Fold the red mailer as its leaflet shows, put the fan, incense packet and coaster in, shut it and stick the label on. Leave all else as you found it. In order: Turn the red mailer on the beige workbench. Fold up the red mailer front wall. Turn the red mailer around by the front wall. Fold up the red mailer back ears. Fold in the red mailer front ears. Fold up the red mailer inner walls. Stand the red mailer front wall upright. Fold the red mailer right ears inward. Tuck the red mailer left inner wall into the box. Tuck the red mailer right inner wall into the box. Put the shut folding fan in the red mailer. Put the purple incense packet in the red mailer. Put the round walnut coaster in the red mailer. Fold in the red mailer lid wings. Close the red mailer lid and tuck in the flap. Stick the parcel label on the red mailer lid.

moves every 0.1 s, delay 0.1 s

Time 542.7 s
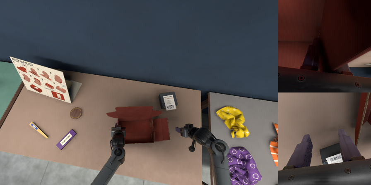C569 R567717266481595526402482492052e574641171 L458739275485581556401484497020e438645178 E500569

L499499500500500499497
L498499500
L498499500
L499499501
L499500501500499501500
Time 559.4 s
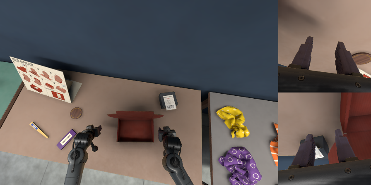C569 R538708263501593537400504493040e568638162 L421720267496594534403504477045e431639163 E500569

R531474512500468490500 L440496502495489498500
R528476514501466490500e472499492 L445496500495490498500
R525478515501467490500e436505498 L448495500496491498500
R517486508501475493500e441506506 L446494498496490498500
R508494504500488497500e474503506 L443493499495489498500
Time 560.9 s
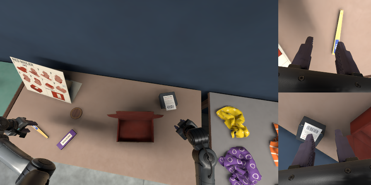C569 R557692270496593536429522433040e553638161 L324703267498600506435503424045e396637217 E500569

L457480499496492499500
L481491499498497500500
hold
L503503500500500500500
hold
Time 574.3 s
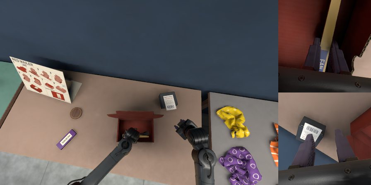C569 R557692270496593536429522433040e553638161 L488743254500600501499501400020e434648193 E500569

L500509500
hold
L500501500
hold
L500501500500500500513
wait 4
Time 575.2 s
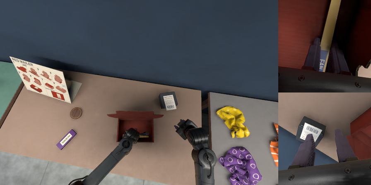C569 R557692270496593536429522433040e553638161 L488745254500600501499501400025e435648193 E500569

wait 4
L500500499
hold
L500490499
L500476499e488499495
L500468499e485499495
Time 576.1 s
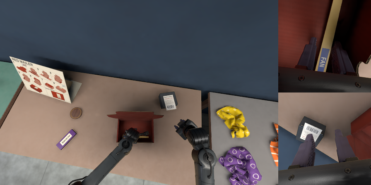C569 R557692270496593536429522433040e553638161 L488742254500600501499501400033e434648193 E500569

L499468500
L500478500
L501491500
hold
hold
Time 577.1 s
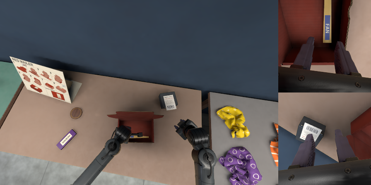C569 R557692270496593536429522433040e553638161 L470721257500600501468501405055e422645182 E500569

L442504523500530501500
L442503520500530500500
L440504512499531500500
L438504505500532501500e497501504
L438503502501532501500
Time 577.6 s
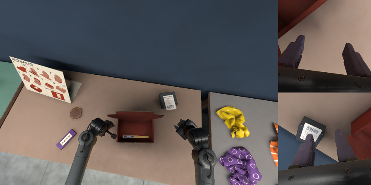C569 R558692270496593536429522433040e553638161 L437723265501600501420501440075e426645181 E500569

L437503496500532501500
L440504489499532501500
L442504482500530500500
L443503476500529500500e458486492
L444503473499529501500
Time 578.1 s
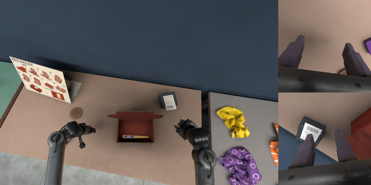C569 R557692270496593536429522433040e553638161 L404725258500600501400500496075e411642180 E500569

L444503475500529501500
L443505483500530500500
L440508490500531500500
L442516496500530500500
L449522497500527500500
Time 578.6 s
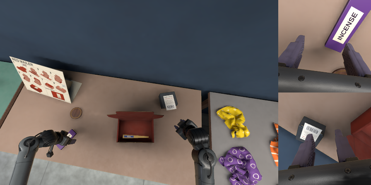C569 R557692270496593536429522433040e553638161 L371730249500600501415500552075e385629181 E500569

L470515499500516501500
L490504500500505501500
hold
L501500499
hold
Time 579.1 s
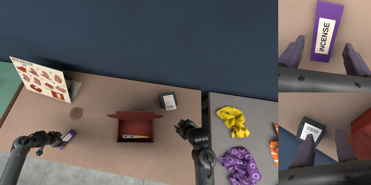C569 R557692270496593536429522433040e553638161 L363734249500600501423499564075e381627185 E500569

hold
L500510501
L499520501
L500524501
L500522501
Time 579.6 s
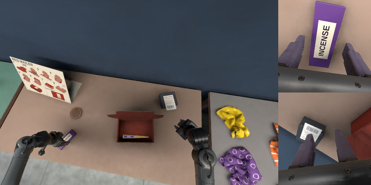C569 R557692270496593536429522433040e553638161 L363741249500600501423499564075e383629189 E500569

L500516500
L499509500
L499504500
hold
hold
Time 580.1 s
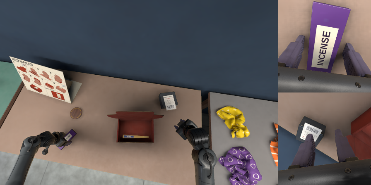C569 R557692270496593536429522433040e553638161 L363746249500600500423500564075e384631192 E500569

L500500500500500500472
hold
hold
hold
hold
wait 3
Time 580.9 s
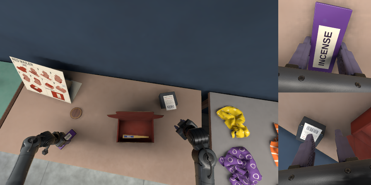C569 R557692270496593536429522433040e553638161 L363746249500600500423500564050e384631192 E500569

L500495501
L500486501
L500479499
L500477499e497495487
L500483500
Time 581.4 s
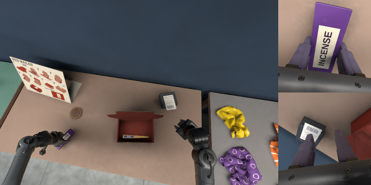C569 R557692270496593536429522433040e553638161 L363738249500600501423499564050e383629187 E500569

L501493500
hold
hold
L520483503501505500500
L542467506501510500500
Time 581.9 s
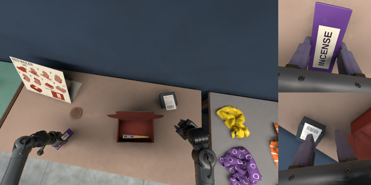C569 R557692270496593536429522433040e553638161 L366733250500600501425499566050e382628184 E500569

L555473506500513501500
L560486507500515500500
L563493508501516500500
L562495509501516500500
L562497508501516500500e516513506
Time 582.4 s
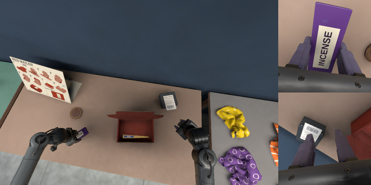C569 R557692270496593536429522433040e553638161 L396724253499600502444497583050e385629180 E500569

L562496508501516500500
L563495508501515500500
L562494509501515500500
L562494509501516500500
L562495508501516500500
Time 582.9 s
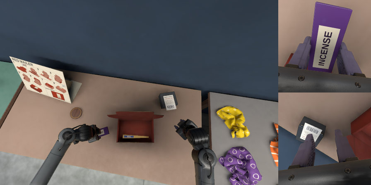C569 R557692270496593536429522433040e553638161 L431721258499600505471495596050e394636185 E500569

L562497508500515500500
L562498508500515500500
L562498509501513500500
L562497508501509500500
L562496508500505500500
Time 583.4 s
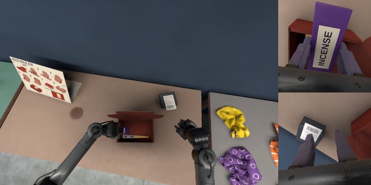C569 R557692270496593536429522433040e553638161 L465720263500600506498494600050e408644198 E500569

L560499508
L547517508
L530535507
L512538505
L503533503
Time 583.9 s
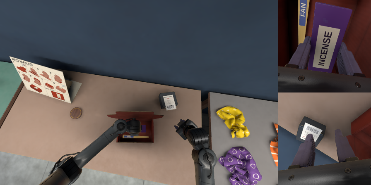C569 R557692270496593536429522433040e553638161 L491729267499600506501494600050e423647216 E500569

L499530501
L499528502
L499522502
L499515501
L499507500
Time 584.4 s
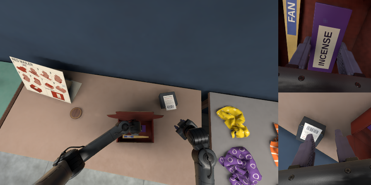C569 R557692270496593536429522433040e553638161 L491744268500600506501494600050e425645224 E500569

L500502500
hold
hold
L500501500501500500513
hold
hold
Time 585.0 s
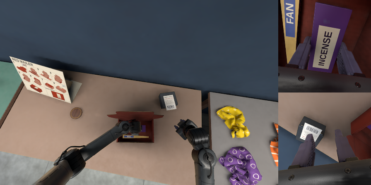C569 R557692270496593536429522433040e553638161 L491745268500600505501495600050e426645224 E500569

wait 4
L500501498
hold
hold
L500493498
L500479498
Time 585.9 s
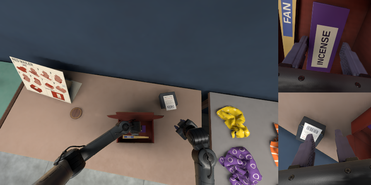C569 R557692270496593536429522433040e553638161 L491744268500600506501494600063e425645224 E500569

L499470500
L499467500
L500475500
L500489500
hold
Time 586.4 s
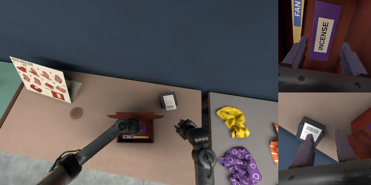C569 R557692270496593536429522433040e553638161 L491730268500600506501494600063e422646218 E500569

hold
hold
L489482496500492500531
L474466493500481499500
L456478491500469499500
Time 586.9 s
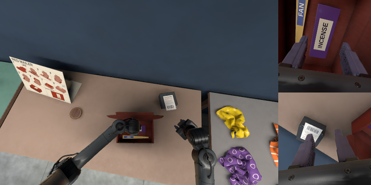C569 R558692270496593536429522433040e553638161 L488724267500600506492494600063e422647215 E500569

L443496493499459499500
L438502497499455499500
L438504499500455499500
L439504501500455499500
L440503502500455499500
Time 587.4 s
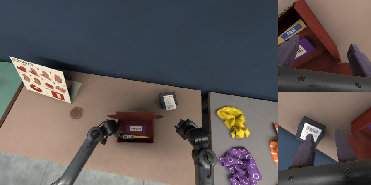C569 R557692270496593536429522433040e553638161 L452722265499600504418497557094e416645186 E500569

L440503502500455499500
L440503503500456500500
L441503511500457500500
L442502521500458499500
L447502531500460499500
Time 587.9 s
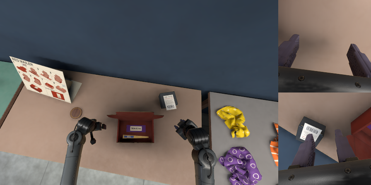C569 R557692270496593536429522433040e553638161 L422724268498600502401498484094e427645180 E500569

L450502538500462499500
L451502542500463500500
L451502542500463500500
L447501536500461499500
L448501528500462499500
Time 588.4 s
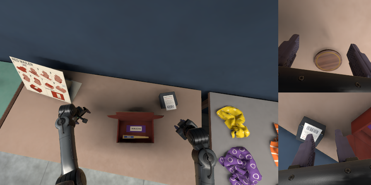C569 R557692270496593536429522433040e553638161 L394726288500600501439500421094e429648205 E500569

L468500516500476500500
hold
L501501500
hold
hold
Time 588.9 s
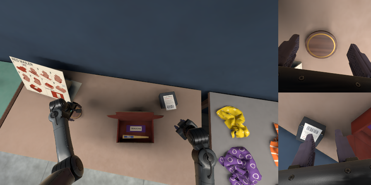C569 R558692270496593536429522433040e553638161 L382726293500600500464500407094e425647217 E500569

R500505500e502505499 L500505501e499505499
R500513500e502513499 L501513500e499513499
R500518499e500518499 L500518500e500519499
R500517500e499518500 L500516500e500518499
R500511500e499512500 L500510500e500512499
